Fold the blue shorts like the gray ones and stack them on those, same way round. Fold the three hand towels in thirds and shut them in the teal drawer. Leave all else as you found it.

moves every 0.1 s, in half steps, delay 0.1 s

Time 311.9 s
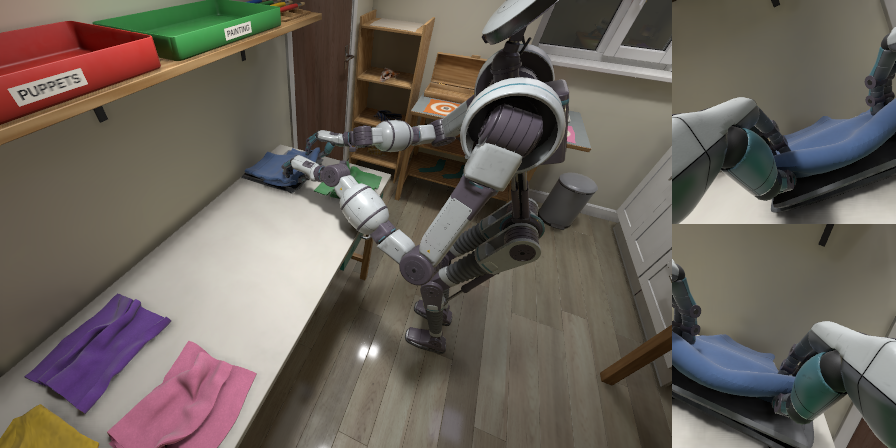C543 R483697573440580501424443530021t521536653i530578654m506578654e640681610 L465696528456580540576557470022t521464653i530422655m506422654e583707419

R502496500t500499500i500503500m500503500 L501498498t500501500i500497500
R504496499t500496500i500506500m500505500 L501496498t500503500i500495500m500494500
Rt501499500i500503500m500502500 Lt501501500i500498500m500497500
R501498498500500498500t501495500i500505500m500505500 Lt501504500i500495500m500495500
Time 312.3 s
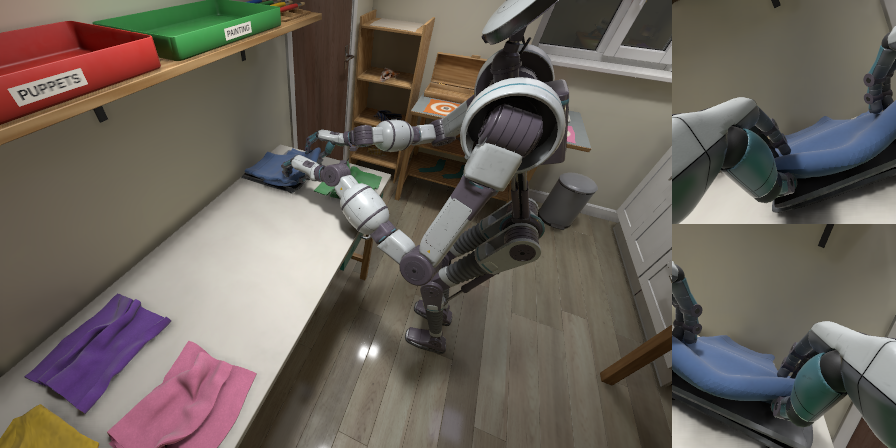C543 R483696573440580501424443530030t521532653i530583654m506583654e641681610 L465696527456580540576557470030t521468653i530417654m505417654e583707419

R501498498t500498500i500502500m500502500 L502498500t501501500i500498500m500498500
Rt500495500i500505500m500505500 Lt500505500i500495500m500496500
Rt500495500i500505500m500505500 Lt500505500i500495500m500495500
hold
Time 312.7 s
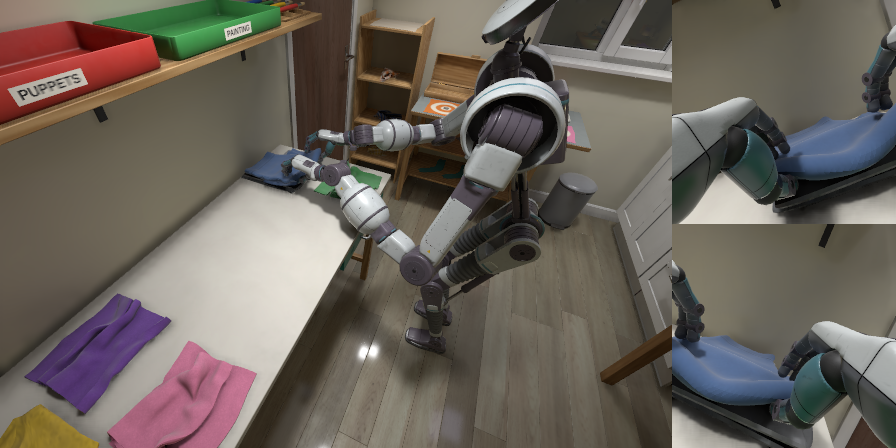C543 R483696572441580501423443530038t521528653i530588654m505587654e641681611 L465696527456580540576557470038t521471653i530413655m505413654e583707419

hold
R500498500
hold
hold
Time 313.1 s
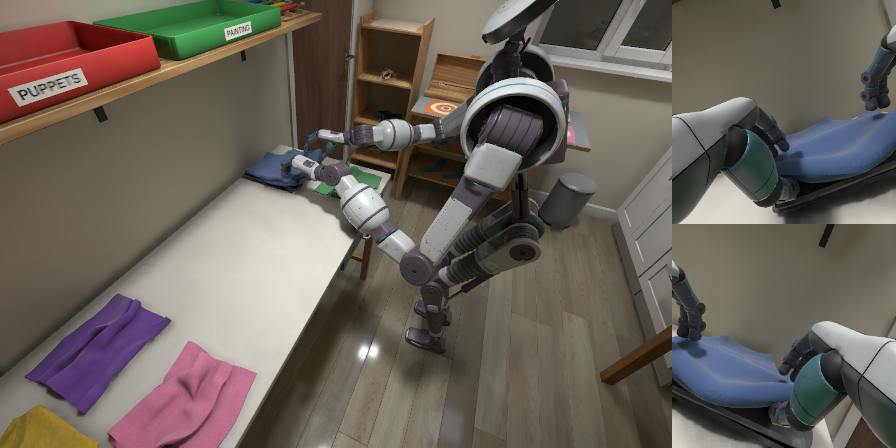C543 R483695572441580501423443530045t521525653i530591654m505591654e640681611 L465695527456580540576557470045t521474653i530410655m505409654e583707418

hold
R512498499500502500500t500498500i500502500m500502500 L506498492t500502500i500498500m500498500
R526496496502504500500t500499500i500501500 L515494486498502500500t500501500i500499500m500499500
R539492490504506499500t500496500i500504500m500505500 L525490477t500504500i500496500m500496500
R544484487504506499500t500499500i500501500m500501500 L530486474496502501500t500501500i500499500m500499500
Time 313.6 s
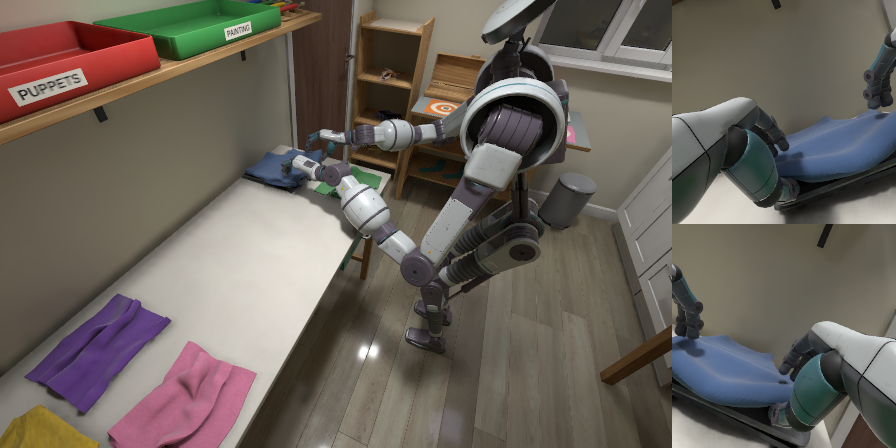C543 R487695572441581503424443531048t521524653i530592654m505592654e644682610 L467695525456581539576557469047t521476653i530408655m505408654e584707415

R546482484501506498500t500496500i500504500m500504500 L533482475496502499500t500504500i500496500m500496500
R542478485500504494500t500498500i500501500m500501500e515494509 L534478479497502497500t500501500i500499500m500499500
R539476484498502490500t500495500i500505500m500504500e506484517 L535474483496502493500t500504500i500496500m500496500
R537468484498500490500t500499500i500501500m500501500e503482520 L537468484496500491500t500501500i500499500m501500500
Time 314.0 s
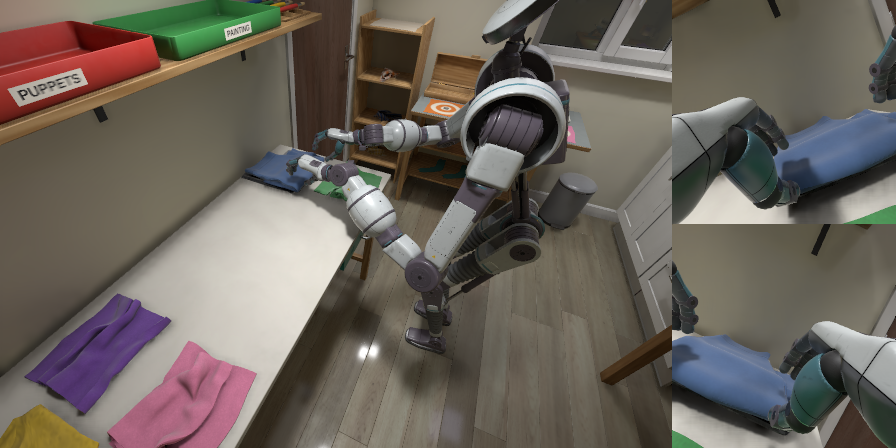C543 R496691569443582505424445533054t521521653i530595654m505596654e648681612 L475691520457582538576556467053t521479653i530405655m505405654e586706409

R535464483497500488500t500496500i500504500m500504500e498482517 L535462485495500489500t500504500i500496500m500496500
R533460485495500489500t500499500i500501500m500501500e492482518 L533460485495500489500t500501500i500499500m500499500
R526456487495500487500t500495500i500504500m500504500e485478520 L526456489495500489500t500505500i500496500m500496500
R522460490494500485500t501495500i500505500m500505500e476478519 L523460492492500485500t501506500i500495500m500495500
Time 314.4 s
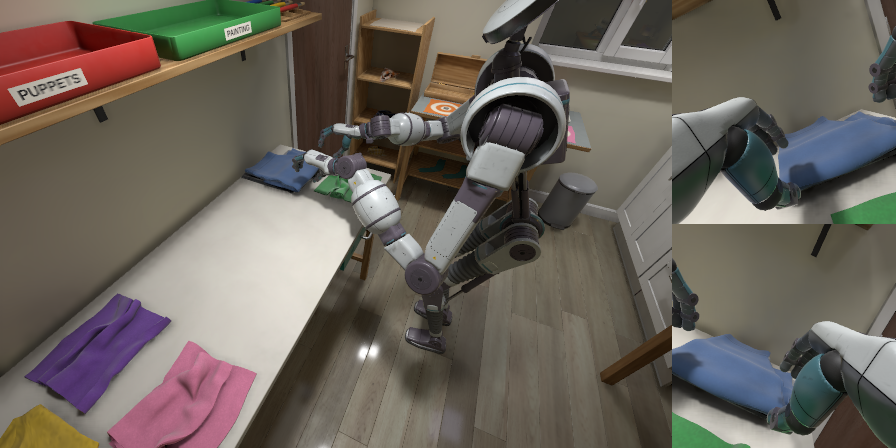C543 R503684566448585503421450535060t521518653i530599654m505599654e647679614 L481684517462585536579550465059t521481653i530402655m506402654e584705408

R517452494494500483500 L517452494492500484500i500495500e445482510
R515452494493500479500 L515452494491502480500e436480516
R513448495493500479500t500499500 L511448495491502480500t500501500e431478528
R509450496491500480500 L509450496491500480500e432478534
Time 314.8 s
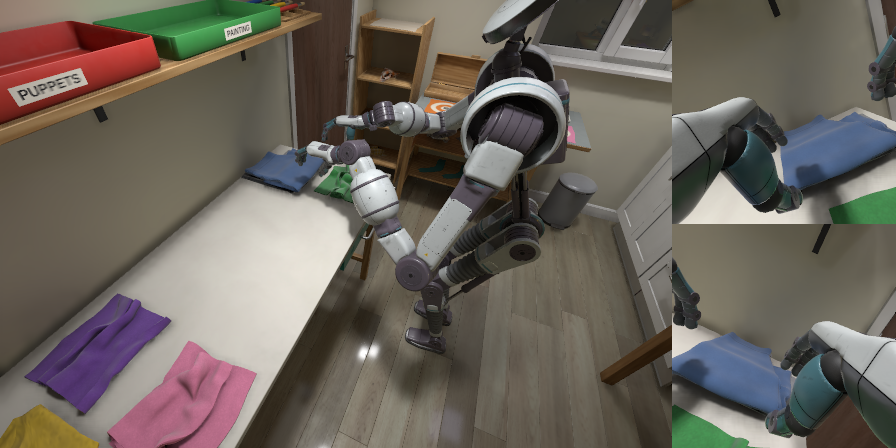C543 R507675564458591499416462537069t522513653i530603654m505603654e642674618 L486675515472591531584539463069t522487653i530397655m506397654e575703410

R505458497494498483500 L508456498494500483500
R504468499495498487500 L504466499495500487500
R502484500
R500492500 L500494500
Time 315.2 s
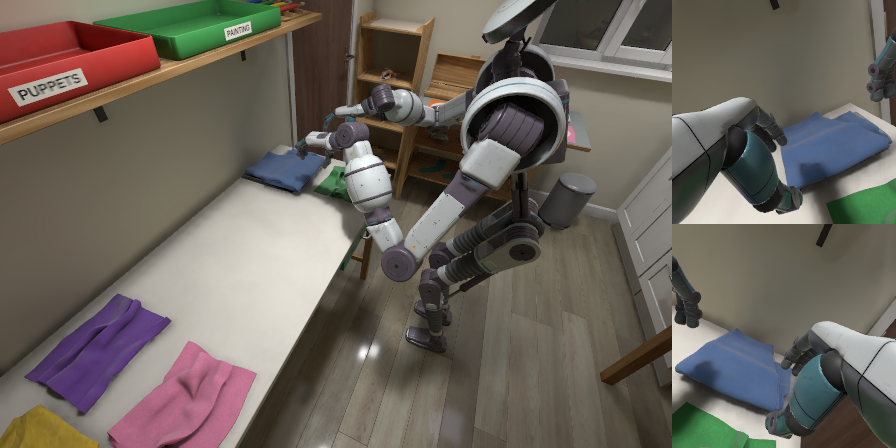C543 R509666563470595494411474539070t521512653i530603654m505604654e633669620 L488666515483595527588527461070t521487653i530397655m506397654e563698417

hold
hold
hold
B497503500
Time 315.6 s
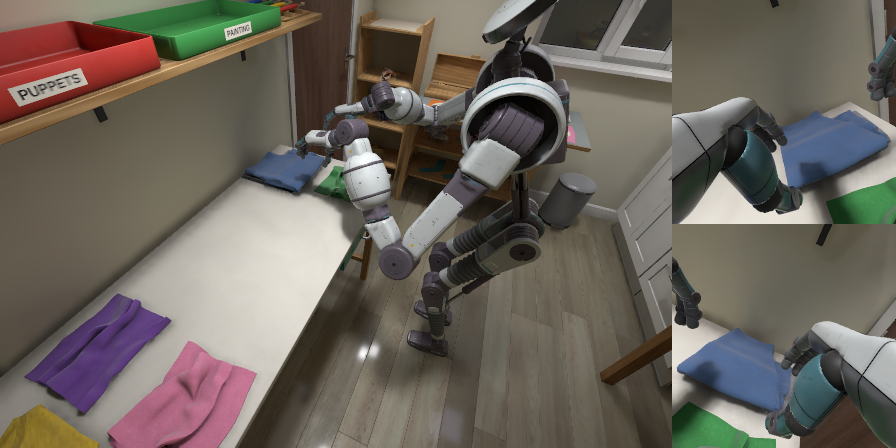C543 R509665563470595494411475539070t521512653i530603654m505604654e633669620 L488666514483595526588526461070t521487653i530397655m506397654e563698417

B492507500
B485512499
B479517499
B474522499
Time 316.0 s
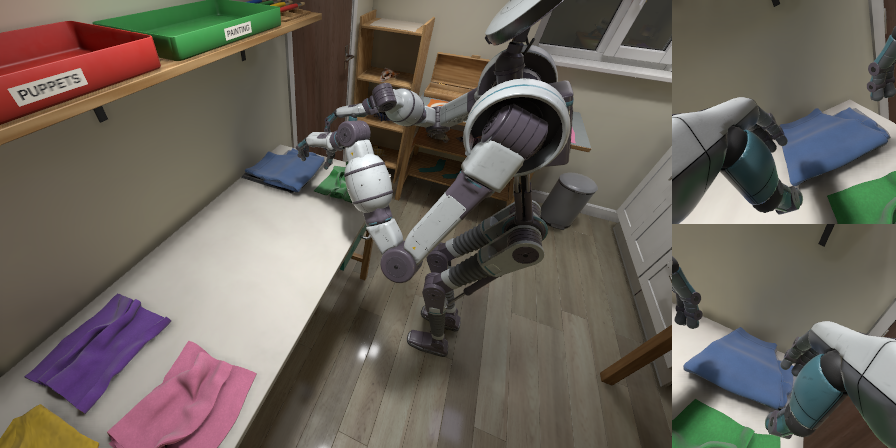C543 R512666557470595493411475539070t521512653i530603654m505604654e636669614 L491666509484595526588526461070t521487653i530397655m506397654e566698411

B470526499
B465529499
B461532499
L501498498 B458534499
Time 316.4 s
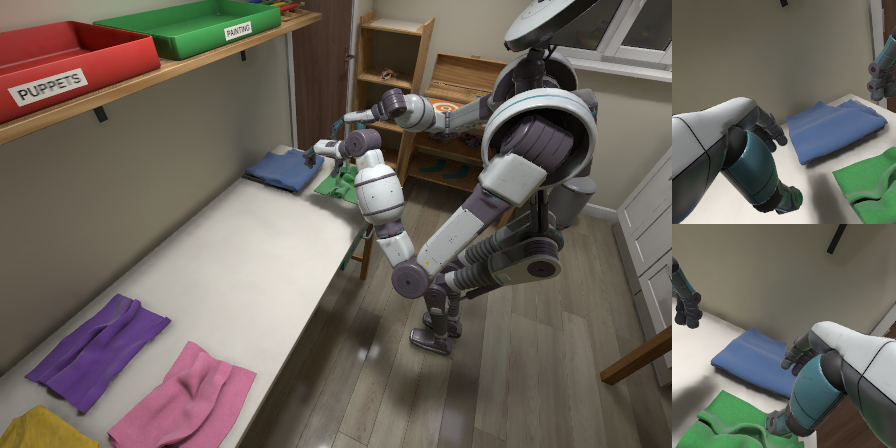C543 R519666544470595494411475539070t521512653i530603654m505604654e642669603 L498666495484595526588526461070t521487653i530397655m506397654e571698400

B456537499
B454538498
B453539498
B454539498
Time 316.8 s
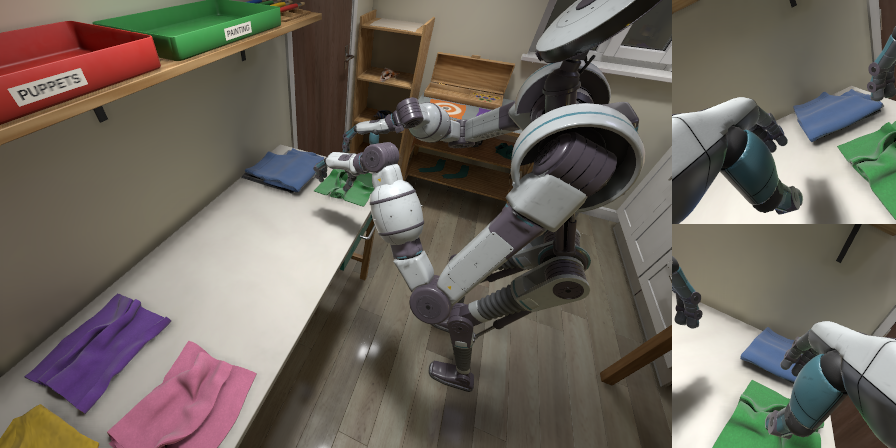C543 R531666522470595494412475539070t521512653i530603654m505604654e653669582 L509666474484595526588526461070t521487653i530397655m506397654e582698379

B455538499
B456537499
B458535499
B461532498
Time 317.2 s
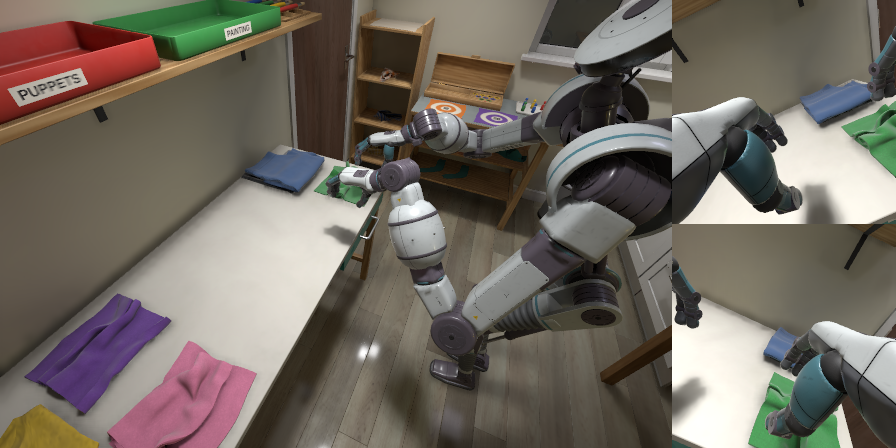C543 R542665501470595494412475540070t521512653i530603654m505604654e665669559 L520666452484595526588526460070t521487653i530397655m506397654e593698357

B465529499
B470525499
B475521499
B480516499
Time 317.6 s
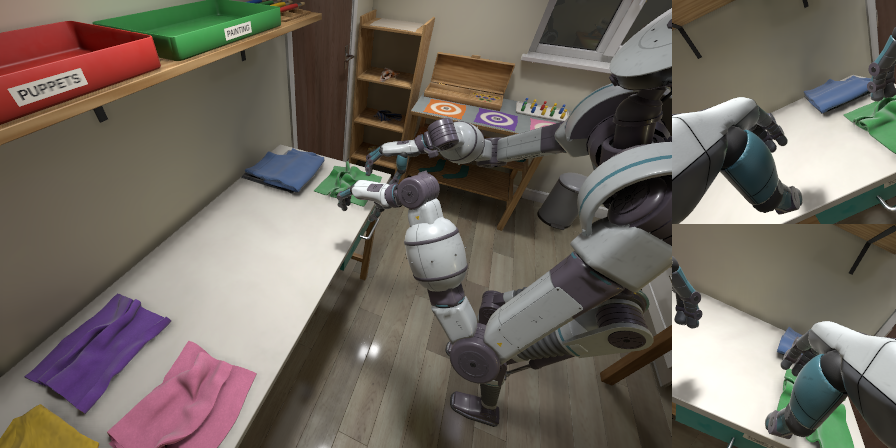C543 R551665483470595494412474540070t521512653i530603654m505604654e675669539 L529665435484595527588526460070t521487653i530397655m506397654e602698337

B485512500
B492507500
hold
hold
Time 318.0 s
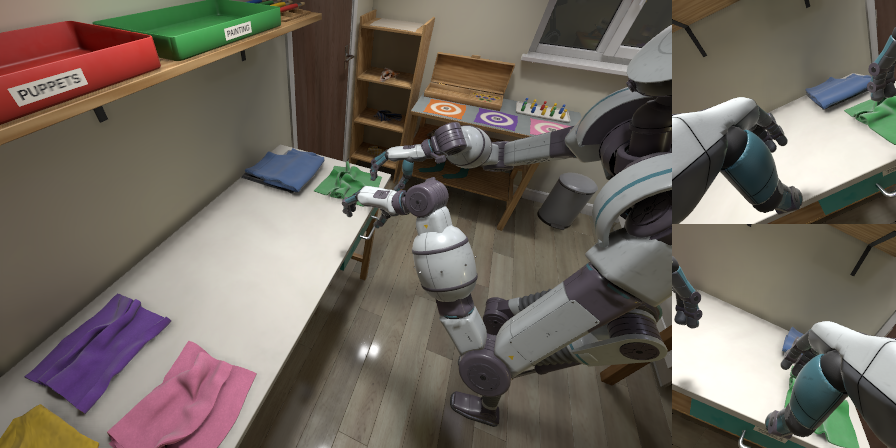C543 R554665478470595495412474540070t521512653i530603654m505604654e678669534 L531665430484595527588526460070t521487653i530397655m506397654e605698332

hold
hold
hold
hold
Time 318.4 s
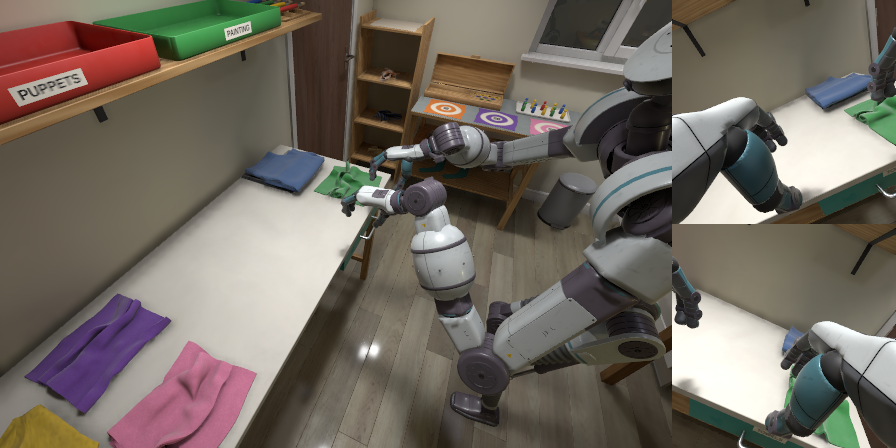C543 R553666479470595494412475540070t521512653i530603654m505604654e677669534 L531666431484595526588526460070t521487653i530397655m506397654e604698332

hold
hold
hold
hold
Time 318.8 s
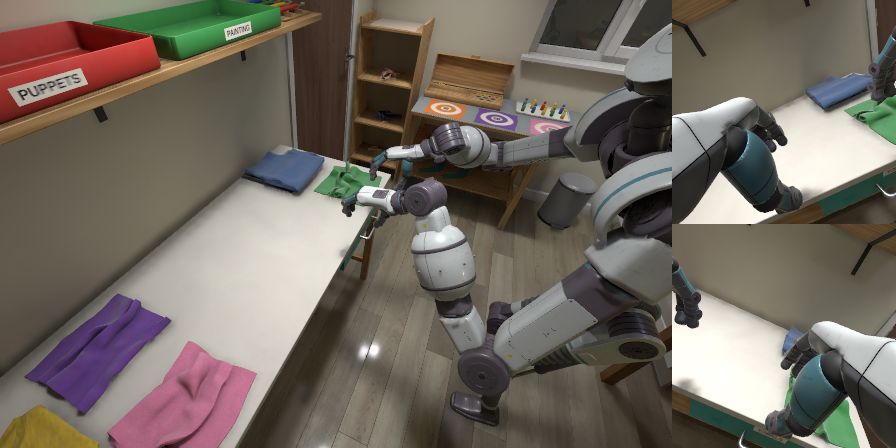C543 R553666479470595494412475540070t521512653i530603654m505604654e678669534 L531666431484595526588526460070t521487653i530397655m506397654e604698332

R510512499504500507500t500501500i500499500m501499500
R523526502508502515500t500502500i500498500m501498500
R536544503511502520500t500505500i500497500m500499500
R540554504515502525500t500501500i500499500m500499500
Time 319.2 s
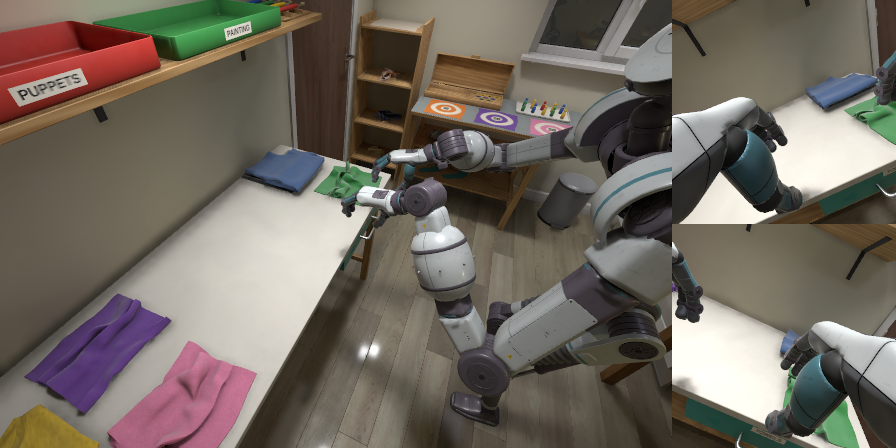C543 R557670479462593499415465539067t522514653i530602654m506602654e687671534 L531666431484595527588526460070t521487653i530397655m506397654e604698332

R540564504518502529500t500503500i500498500m500499500e606528487
R540568502518504530500t500508500i500494500m500496500e606528479
R534572504518504530500t499500500i500499500m500499500
R530574505518502530500t500506500i500496500m500497500
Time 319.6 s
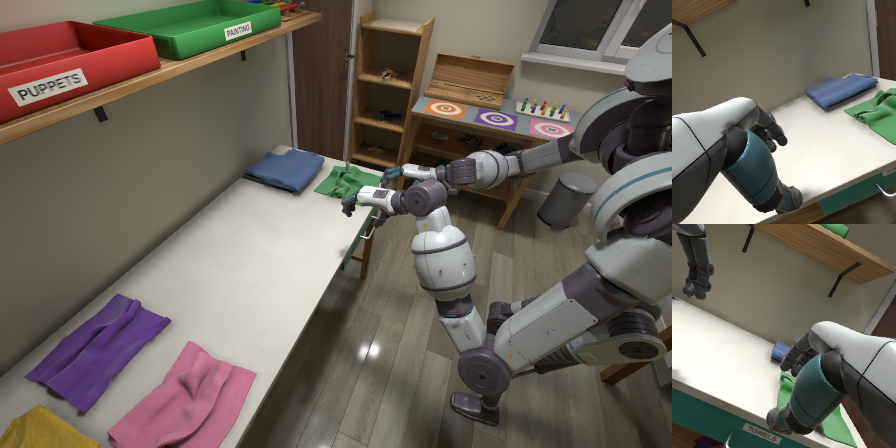C543 R563681480446584510423447536059t522519653i530598654m506600654e703676532 L531666431484595527588526460070t521487653i530397655m506397654e604698332

R526578506518502530500t500497500i500501500m500499500e588534455
R520578505518504530500t500499500i500499500e577536447
R514582507518504530500t500498500m500498500e564542436
R510586508518504529500t500501500i500498500e554544430
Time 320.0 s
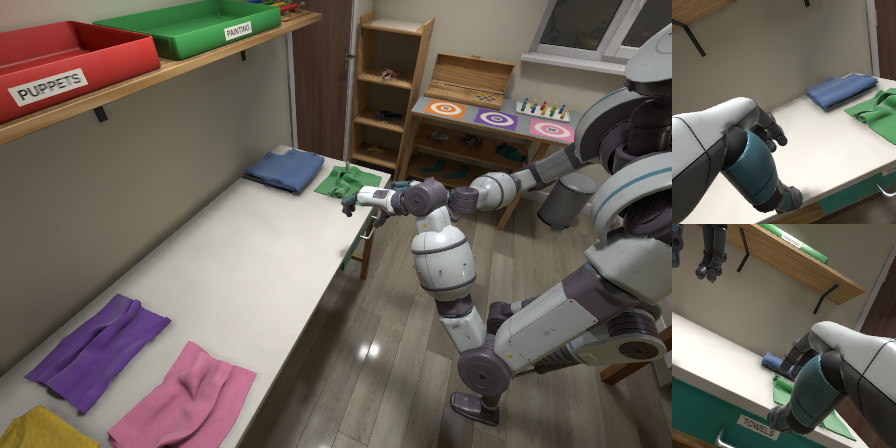C543 R568698482429567522439426528059t521518653i530597654m506599654e724684519 L531665431484595527588526460070t521487653i530397655m506397654e604698332

R508596506516506529500t500503500m500499500e539544428
R504600509516508531500t501511499i500494500m500497500e518540433
R502604508518508529500t500502500i500498500e496536445
R500604506518506529500t500507499i500495499m500496499e476534456
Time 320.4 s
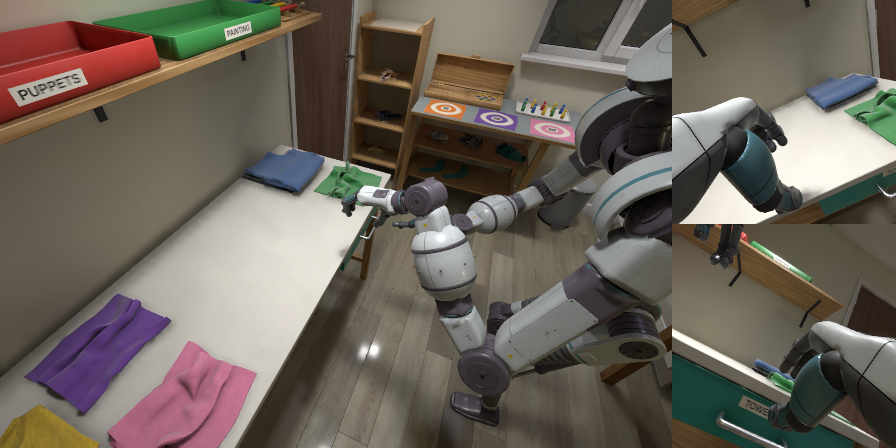C543 R569715484419550531454414521050t522524653i530594654m506596654e729691509 L531666431484595527588526460070t521487653i530397655m506397654e604698332

R493592506516506529500t499498500i500501500m500499500e458530463
R489580505515506525500i500501500m500499500e446528468
R477556508511504518500i500501501e447522476
R472536511507502511500m500499500
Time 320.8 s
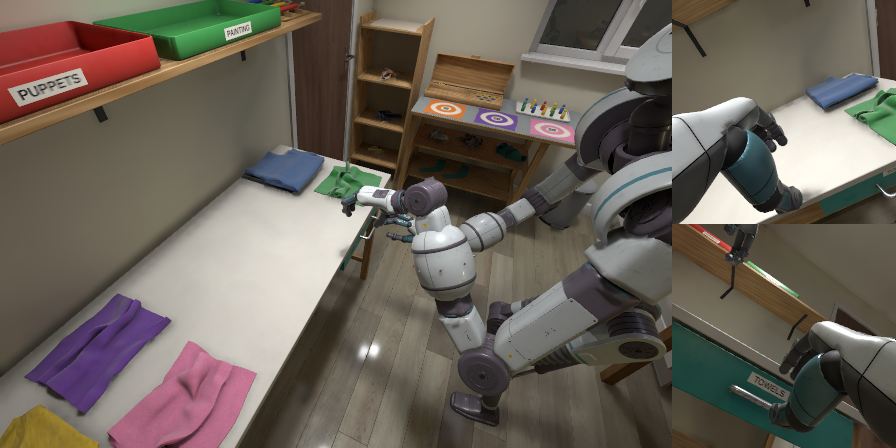C543 R567732485413530538473405512049t521524653i530593654m506594654e721697501 L531666431484595526588526460070t521487653i530397655m506397654e604698332

R478514510501500506500
hold
hold
hold
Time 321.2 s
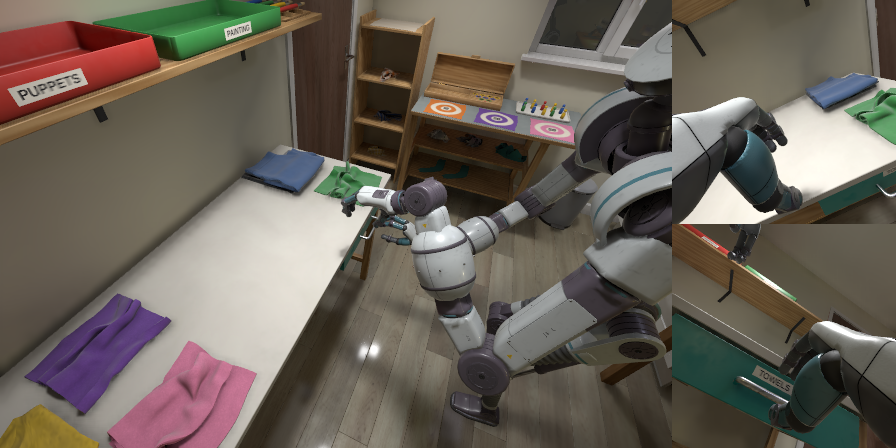C543 R564735487411526539477403511049t521523653i530593655m506593654e715699499 L531666431484595526588526460070t521487653i530397655m506397654e604698332

R491502504502500501500m500499500
R480504509503500505500t500501500i500498499
R469506514504500509500t500502500i500497499
R463508518505500511500t501510499i500493499m500498500
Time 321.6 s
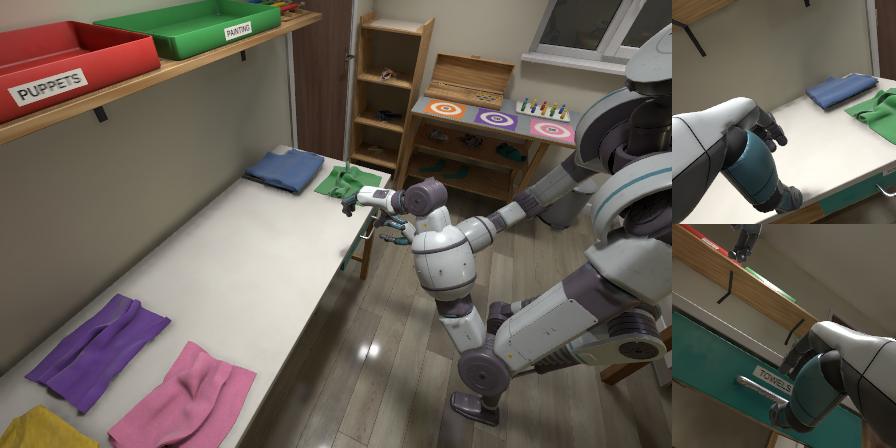C543 R561735488411523539479403509048t521524653i530592654m506593654e712699499 L531666431484595526588526460070t521487653i530397655m506397654e604698332

R460506521505502511500t500502500i500498500m500498500
R461506518504500509500t500502500m500499500
R471504516t501512498i500493499m500495499
R478502512500500502500t500501501i500499501m500498501
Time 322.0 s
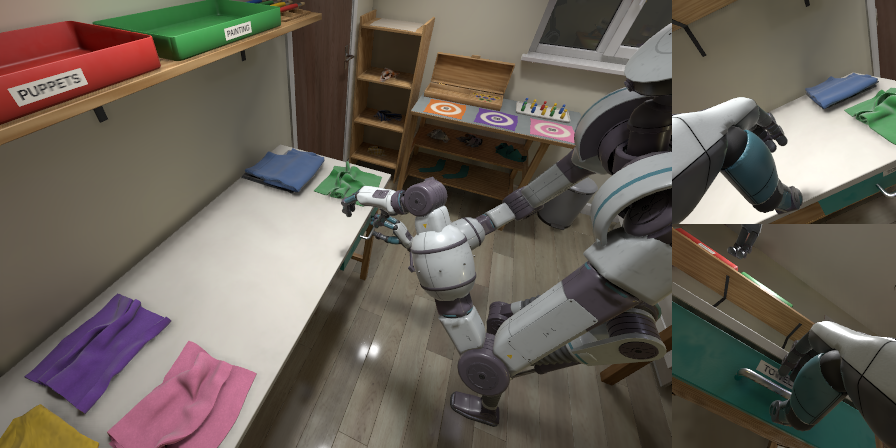C543 R553736492409514540487401505041t522528653i530588654m506591654e702701498 L531666431484595526588526460070t521487653i530397655m506397654e604698332

Rt500503500i500498500m500498500
R496500501t499494502i500503501m500499501
Rt500496500
hold
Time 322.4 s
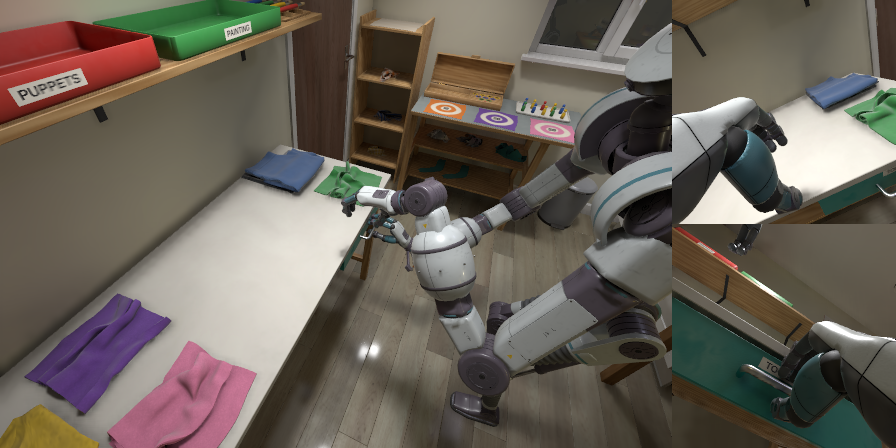C543 R551736493409514540487401506035t522531653i530586654m506588655e699701497 L531666431484595526588526460070t521487653i530397655m506397654e604698332

Rt500502500i500498500m500498500
Rt500505500i500495500m500495500
Ri500495500m500494500
Rt500504500i500495500m500494500
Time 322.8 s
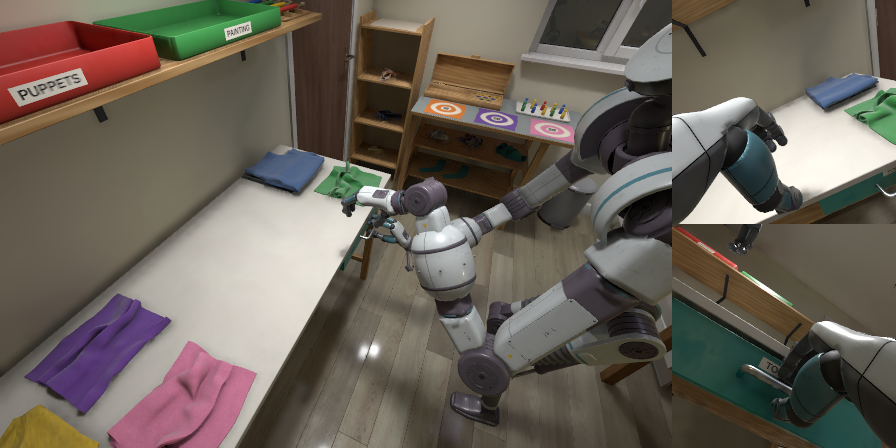C543 R551736493409514540487401506031t522532653i530584655m506584655e699701497 L531666431484595526588526460070t521487653i530397655m506397654e604698332

Rt500504500i500495500m500494500
Ri500495500m500494500
Rt500503500i500495500m500494500
Rt500504500i500494500m500494500
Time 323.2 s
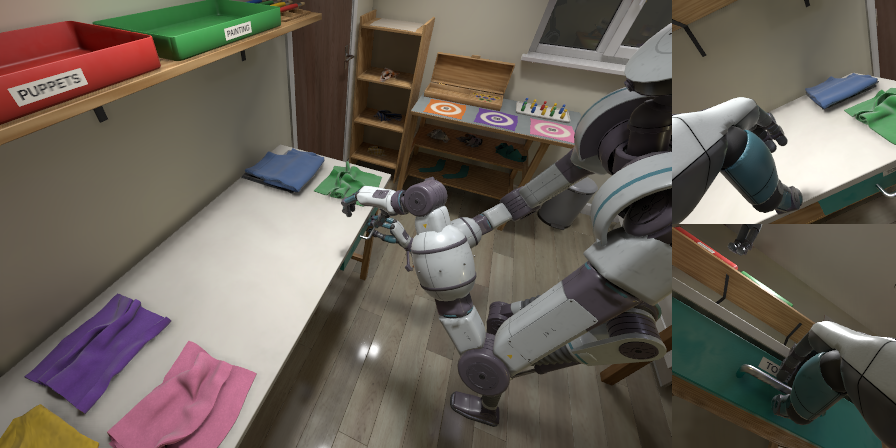C543 R551736493409514540487401506019t522537653i530577655m506576655e699701497 L531666431484595526588526460070t521487653i530397655m506397654e604698332

Ri500494500m500494500
Rt499504500i500494500m500494500
Rt499504500i500494500m500494500
Rt499500500i500494500m500494500
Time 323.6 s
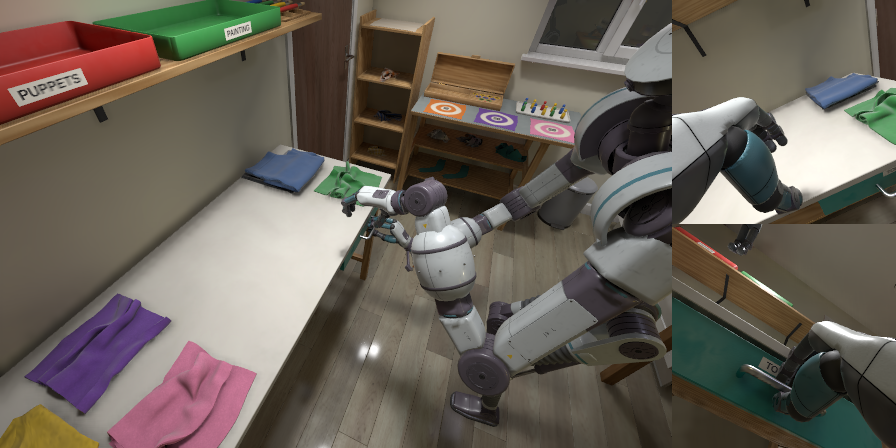C543 R551736493409514540487401506008t521540653i530570655m506569655e699701497 L531666431484595526588526460070t521487653i530397655m506397654e604698332

Rt500501499i500499499m500499499
Rt501510497i500495497m500498498
Rt502522492i499488494m500495496
Rt504533487i499481491m500491495
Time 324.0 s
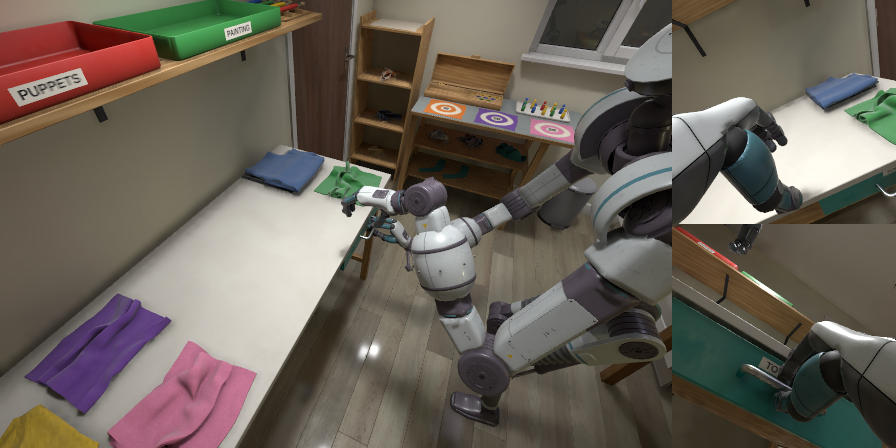C543 R551737493409514540487401506002t522542653i530565653m506566654e699701497 L531666431484595526588526460070t521487653i530397655m506397654e604698332

Rt504533486i499483492m500491496
hold
Rt504530487
Rt504530487m501496499
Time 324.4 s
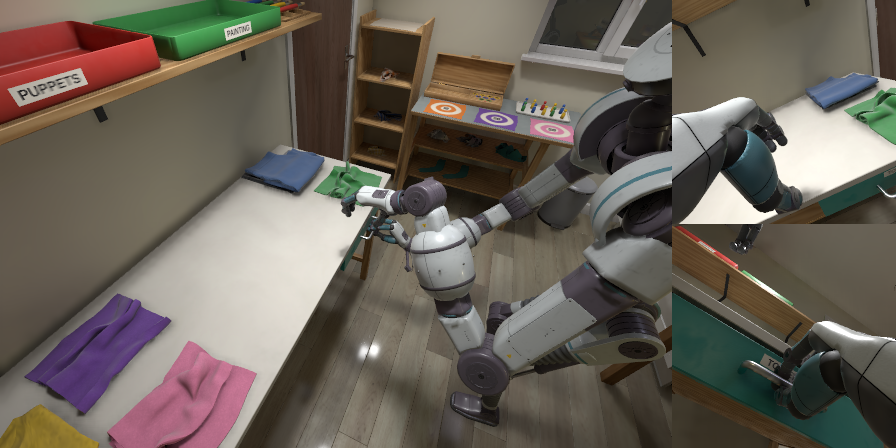C543 R551737493410514540487401506000t522548651i536558651m506557650e699701497 L531666431484595526588526460070t521487653i530397655m506397654e604698332

Rt504531486i493487494
R503492497i493489495m501497498
R509492496i494487494m500497498
R517494494500500502500i497484492m500496498
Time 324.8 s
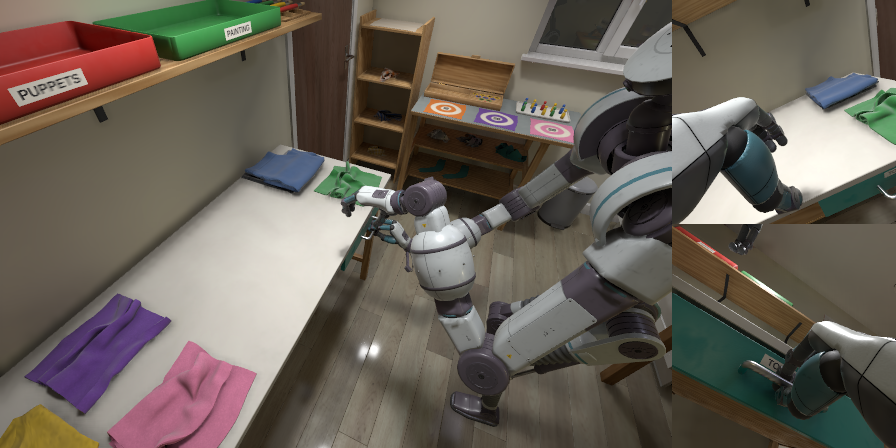C543 R551738493409514540487401506000t520548651i530559652m507557650e699701497 L531666431484595526588526460070t521487653i530397655m506397654e604698332

R528496489
R534498487t506532486
R537498484i501483491
R537496484
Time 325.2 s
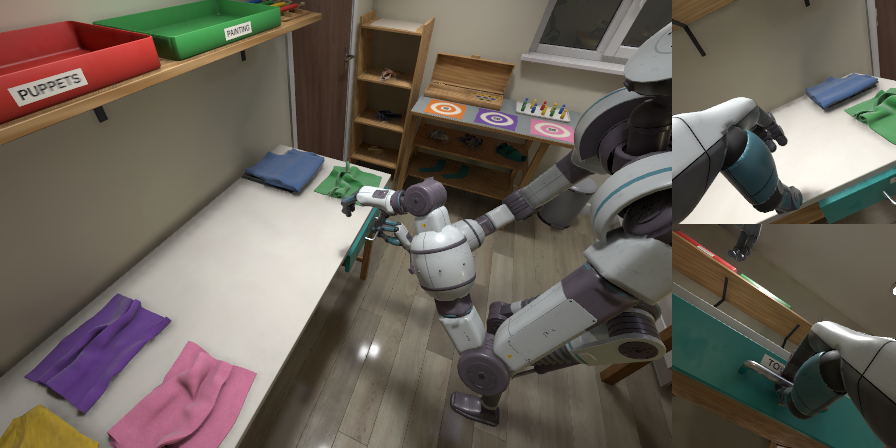C543 R557738490409513540488401506000t520549651i528560652m506557651e703701497 L531666431484595526588526460070t521487653i530397655m506397654e604698332

R537496484i500482491
R537496484m500495497
R539496484
R539496484
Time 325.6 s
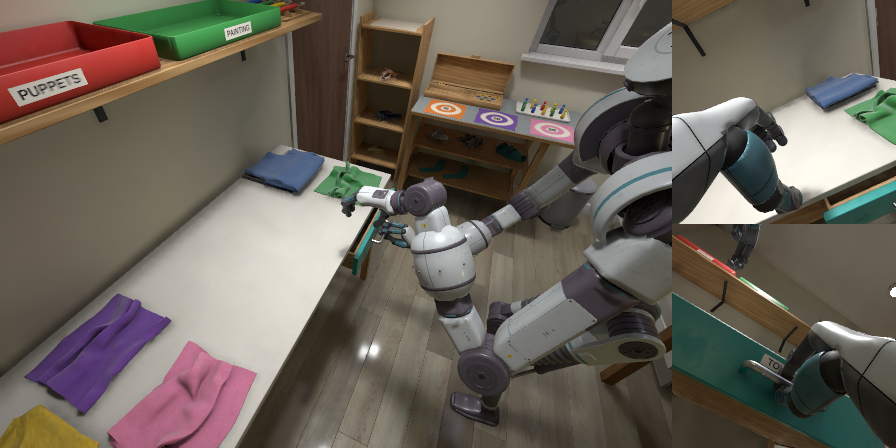C543 R563738488409514540488401506000t520549651i530560652m506557651e708701497 L531666431484595526588526460070t521487653i530397655m506397654e604698332

R537498484t505532486m501495498
R537496484
R537498484i498481491
R537498484
